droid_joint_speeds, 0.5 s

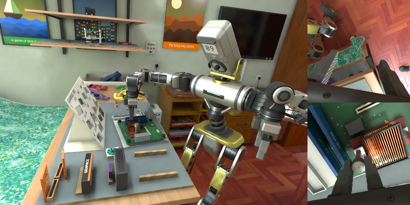R joints 79 72 -73 114 -91 97 74, 386 -321 107, 0 0 -100, 53 85 0, 21. L joints 114 80 -87 131 -69 107 -13, 290 300 208, 0 0 -100, 92 38 0, 71. Torso joints 403. Base. Camera 937 411 558, -65 -66 -36, -73 68 8

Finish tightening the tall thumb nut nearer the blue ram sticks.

[0.04, 0.01, -0.04, 0.00, 0.01, -0.01, 1.69, 1.00, 0.00, 0.00, 0.00, 0.00, 0.00, 0.00, 0.00, 0.36, 0.000, 0.000, 0.000, 0.000]
